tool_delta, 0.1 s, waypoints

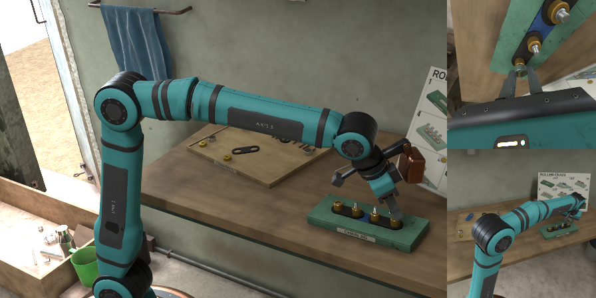R 273 881 1269, 36 93 2, -7 0 100, 24. Camera 1809, -7 46 88, 99 14 0

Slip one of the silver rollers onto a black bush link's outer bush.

R503499507500500500476
